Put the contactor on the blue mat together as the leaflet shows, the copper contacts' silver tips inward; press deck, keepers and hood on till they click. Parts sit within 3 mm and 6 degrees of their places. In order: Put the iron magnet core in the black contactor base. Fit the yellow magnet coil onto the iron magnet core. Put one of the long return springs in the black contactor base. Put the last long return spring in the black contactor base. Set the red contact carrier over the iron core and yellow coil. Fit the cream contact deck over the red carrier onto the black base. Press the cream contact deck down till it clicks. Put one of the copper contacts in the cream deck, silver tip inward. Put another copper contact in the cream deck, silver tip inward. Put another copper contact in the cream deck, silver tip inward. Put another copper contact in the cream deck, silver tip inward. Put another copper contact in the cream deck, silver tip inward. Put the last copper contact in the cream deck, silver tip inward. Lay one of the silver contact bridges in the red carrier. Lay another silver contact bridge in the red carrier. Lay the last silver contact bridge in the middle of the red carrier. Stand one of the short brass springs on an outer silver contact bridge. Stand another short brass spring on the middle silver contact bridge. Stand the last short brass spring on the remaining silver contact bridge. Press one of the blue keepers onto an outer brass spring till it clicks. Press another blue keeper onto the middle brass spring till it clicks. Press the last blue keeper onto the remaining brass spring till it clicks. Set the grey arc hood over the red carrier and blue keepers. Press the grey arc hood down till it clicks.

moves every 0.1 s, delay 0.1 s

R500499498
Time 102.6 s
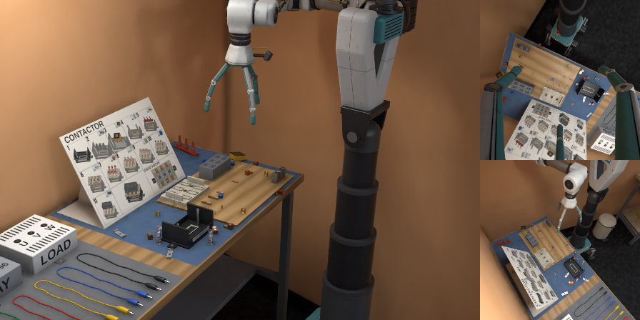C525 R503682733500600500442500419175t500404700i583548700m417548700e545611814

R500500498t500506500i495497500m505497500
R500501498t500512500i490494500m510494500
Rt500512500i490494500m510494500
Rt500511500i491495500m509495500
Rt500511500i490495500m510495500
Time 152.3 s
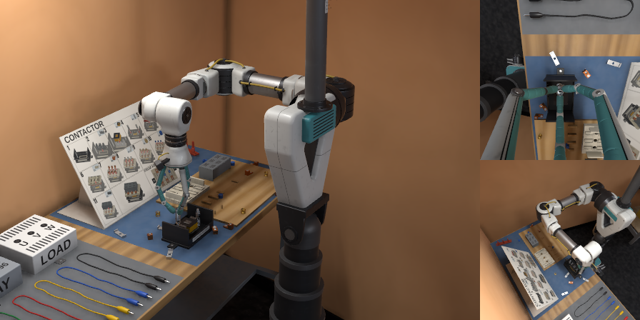C525 R460737679500600499450501586010t500489699i510506700m490506699e491666763

R500504499
R500504499
R500506499
R501509499
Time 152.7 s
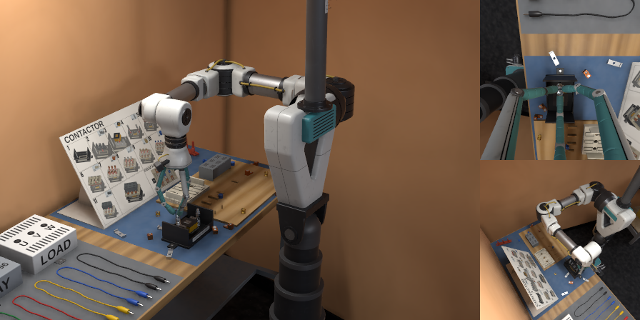C525 R460739680500600499450501586010t500489699i510506700m490506699e491667763

R501512499
R501514499
R500515499
R500515499
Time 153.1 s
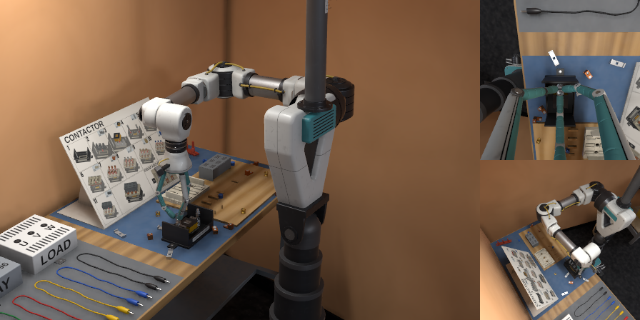C525 R460742680501600499450501586010t500489699i510506700m490506699e491669763

R500512499
R500508499
R500504499
hold
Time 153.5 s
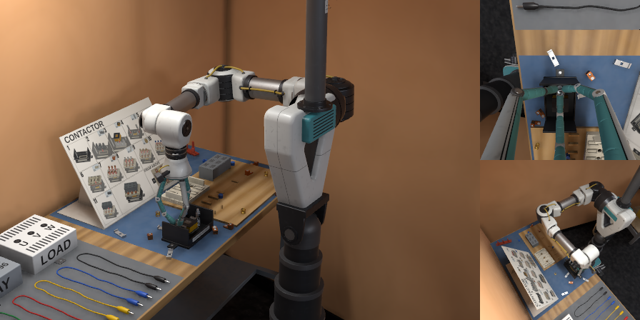C525 R460747680501600499450501586010t500489699i510506700m490506699e492671763

hold
Rt500504499i494497498m507497498
Rt500501499i498499499m502499499
Rt500499500i501500500m499500500
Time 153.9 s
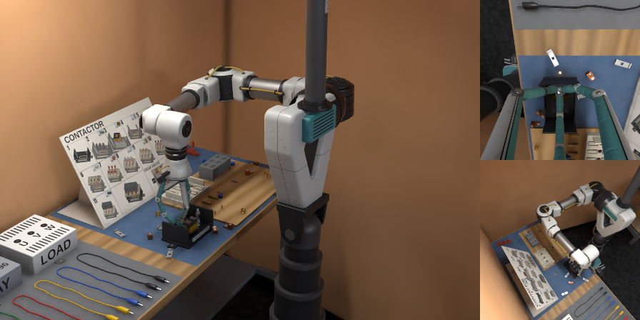C525 R460747680500600499450501587010t500488699i509506699m489506700e492672763

Rt500499500i501501500m499501500
Rt500498500i502501500m499501500
Rt500497500i503501500m498501500
hold
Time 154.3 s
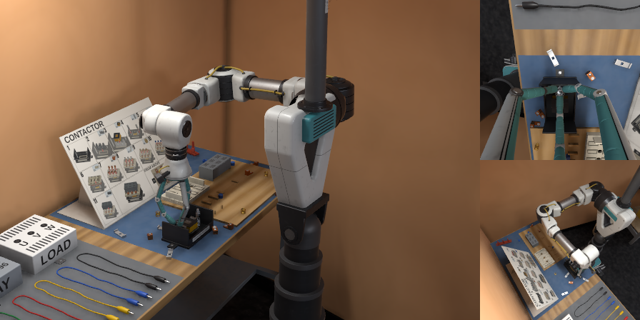C525 R460747680500600499450501586013t500487698i510507699m488507700e492672763

Rt500497501i503501501
R500499499t500495501i505502501m498502500
R500492501t500492501i508504501m497502500
R500485507500501500500t500491502i508504501
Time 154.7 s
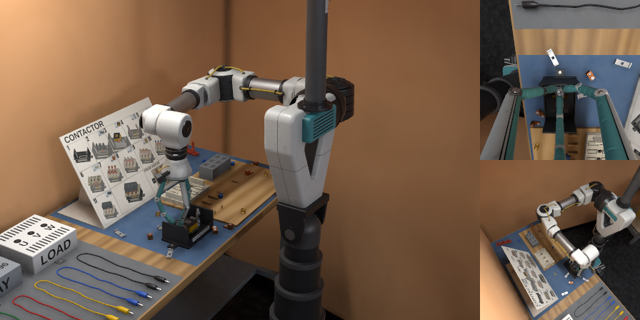C525 R460747680500600499450501587018t500485698i512508699m485508700e492672763

R500482524500502501500t500493502i505502501
R500485544501503500500t500500501i500499500
R499489564501503500500t500503500i498499500
R499493575500503500500t500504499
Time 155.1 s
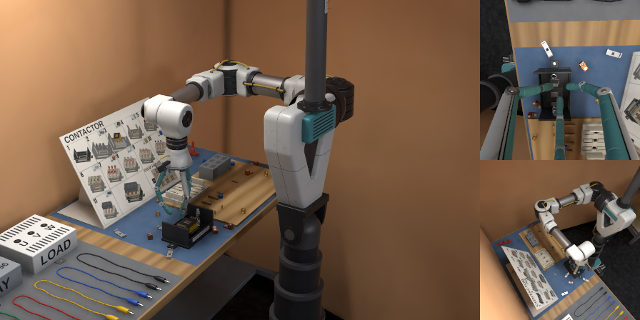C525 R460742690500600499452501588028t500478700i518510700m484509700e496669769

R498494581500504500500i499499500
R499495583
R499494583501503500500
R499494583501503500500e552493532
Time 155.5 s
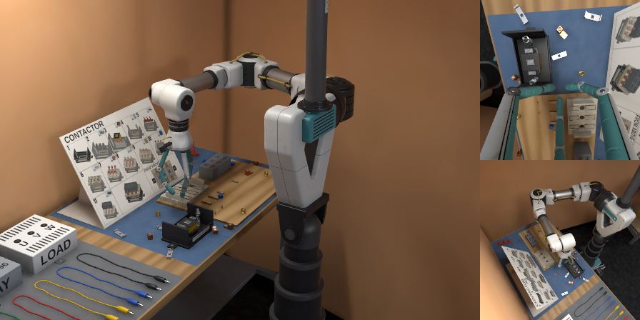C525 R459740717500600499455501589025t500481699i517509700m483509700e513667786

R498494583501504500500e548493526
R498494583501504500500e546494522
R498494583501504500500
R498494583501503500500
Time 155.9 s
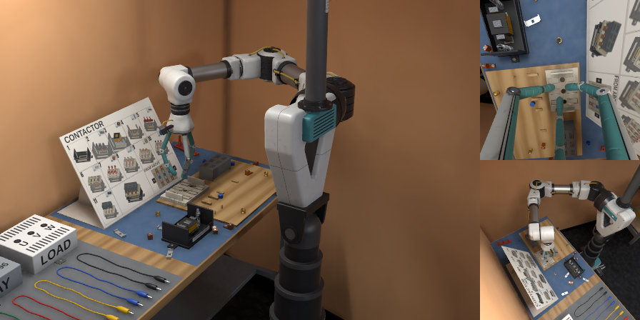C525 R458739746500600499459501591025t500481699i517509700m483509700e530665796

R499494583501503500500
R499494583501503500500
R499494583501503500500
R498494583501503500500
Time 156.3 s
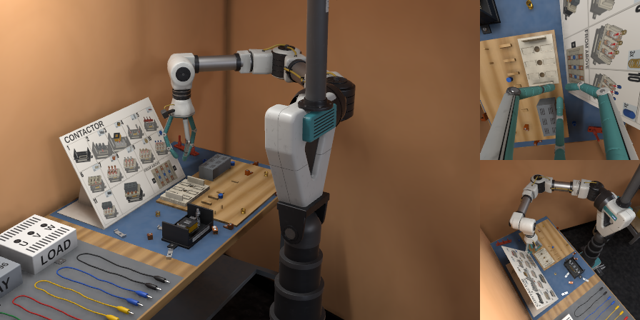C525 R457737775500600499463501593025t500481699i517509700m483509700e542665800

R498494583501504500500
R498494582501504500500
R499494583501504500500
R499495582
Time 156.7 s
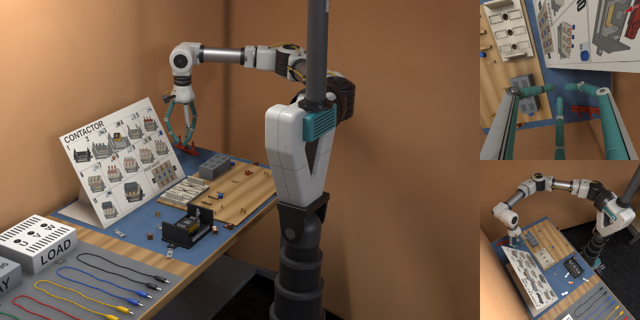C525 R456736804500600498467502594025t500481699i517509700m483509700e545664801

R499496577502503500500
R499499569502503501500
R499509555502504501500
R499520541
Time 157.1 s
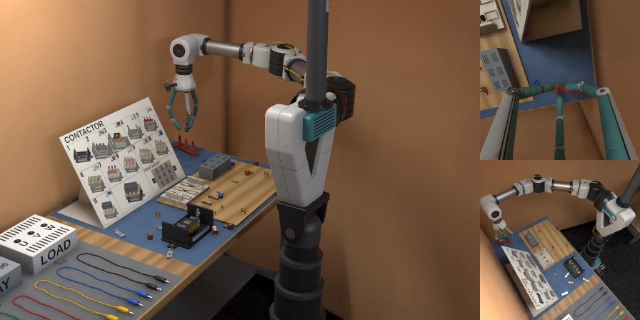C525 R455735830500600498470502595025t500481699i517509700m483509700e540663800

R500530525502503500500
R500531513502503500500
R500521503
R500510499
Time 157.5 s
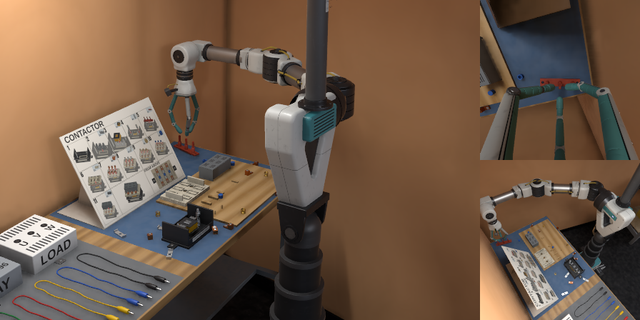C525 R455746839500600499474501596025t500481699i517509700m483509700e535668798

hold
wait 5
R501498498
hold
hold
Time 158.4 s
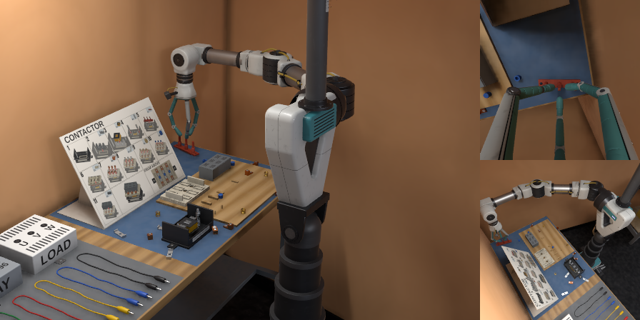C525 R455746839500600500474500597025t500481699i517509700m483509700e535668798

hold
R501505498
R502512497
R502518497500501500500
R501520498
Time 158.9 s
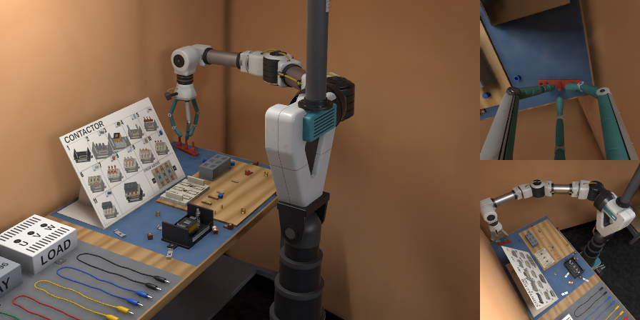C525 R455748839500600500474500597025t500481699i517509700m483509700e535669798

R501518498
R500515498
R501510498
R501506499
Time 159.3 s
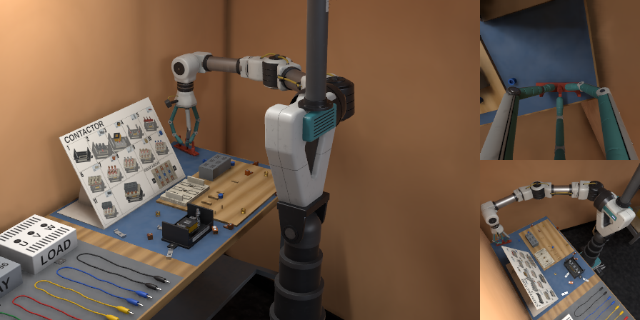C525 R455755839500600500475500597025t500481699i517509700m483509700e535672797

R501502499
hold
R500499498
Rt500505500i495497500m505498500
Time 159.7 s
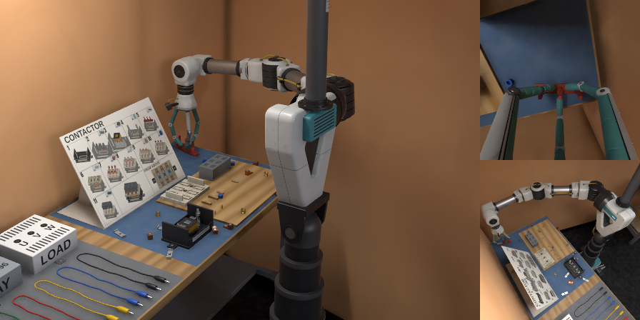C525 R455757839500600500475500597025t500481699i517509700m483509700e535673797

hold
Rt500505500i495497500m505497500
Rt500505500i495497500m505497500
Rt500505500i495497500m505497500
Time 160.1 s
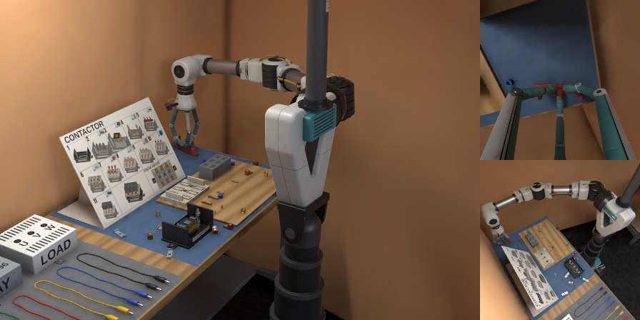C525 R455757839500600500475500597013t500487699i511506700m489507700e535673797

Rt500505500i495497500m501499500
Rt500503498i494497497m506497497
Rt500507497i489494495m511493495
Rt500507497m513493495
Rt500506498i491496496m510495496
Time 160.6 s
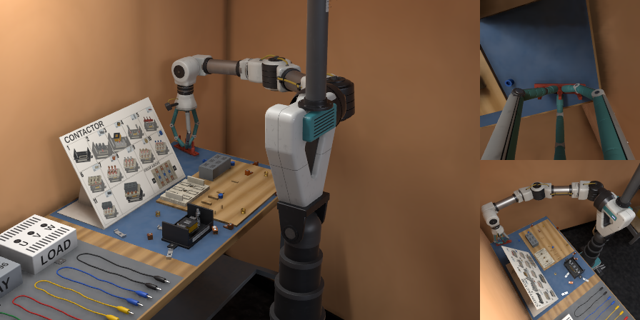C525 R455757839500600500475500597009t500489699i509505700m490506700e535674797

hold
hold
R501485498500504500500
R502472497500509500500i490495496m510494496
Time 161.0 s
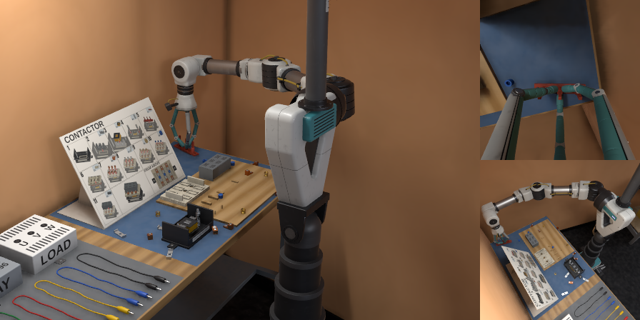C525 R455757839500600500475500597009t500489699i509505699m490506700e535673797

R504458491500513500500t500507498
R507455483500515500500
R512462468500516500500t500508497i489494495m512493495
R517473454500516500500t500509497i488494495m513493495e534487511
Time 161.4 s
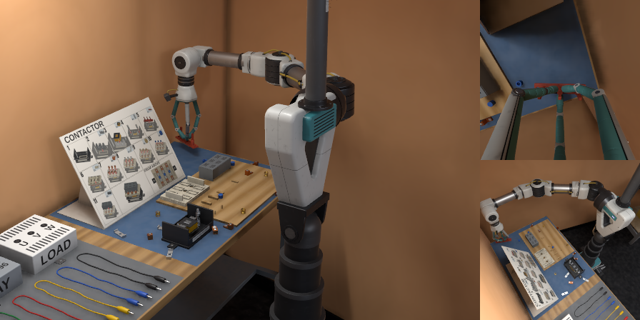C525 R456746837500600500487500599009t500489699i509505699m490505700e538669799

R521484439500516500500
R523490428499516500500
R523494421499516500500t500508497
R522495418499516499500
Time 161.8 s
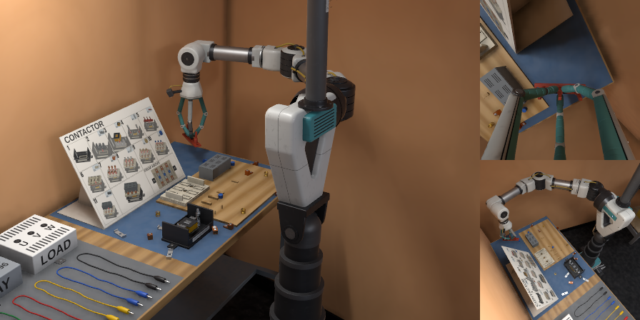C525 R463739820499600501506499600008t500490699i509505699m490506700e551665803

R520496417499516499500
R517496416498516499500
R515496416498516500500
R512496416499516500500e492499499
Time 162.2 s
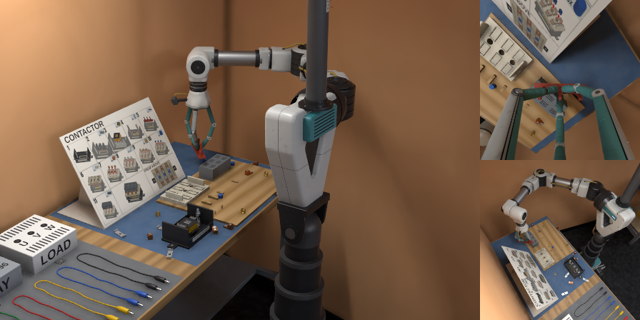C525 R470738789499600501527499596008t500490699i509505699m490506700e558665804

R509496416499516500500e482498497
R507496416499516499500e474498496
R504496415499516499500e466500494
R502496416499516499500e459500491
